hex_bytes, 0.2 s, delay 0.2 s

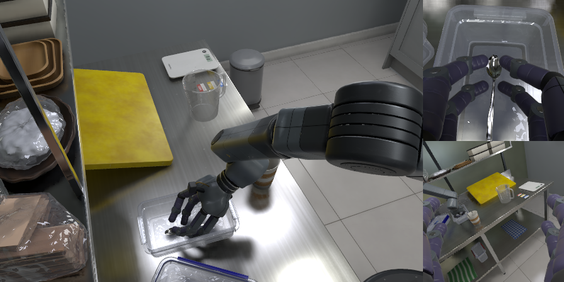R 693 458 813, -97 15 17, 21 29 93, 151, tips 22 -87 176, 22 87 176, -22 87 176, -22 -87 176. L -109 837 489, -68 71 -21, -30 0 95, 15, tips 22 17 175, 22 -17 175, -22 -16 176, -22 17 176. Camera 874, -2 72 69, 100 3 0

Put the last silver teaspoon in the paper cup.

800800800800800800000800800800800800800800800800800800800800800800800800800ED98007DB80F80082F80D80082B80B8007D680C
